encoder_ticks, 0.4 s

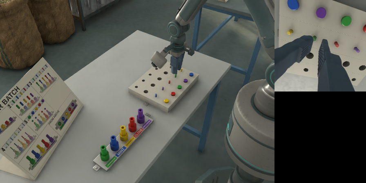R joints 21 36 116 1 28 -7, 483 -170 88, 0 1 -100, 26 97 1, 17. Torso joints 269. Base. Camera 220 849 929, 31 -66 -68, -92 -39 -4
2285,2457,3370,2061,2362,1970,17,269,0,0,2048

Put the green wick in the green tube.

2296,2471,3366,2050,2350,1968,16,269,0,0,2048
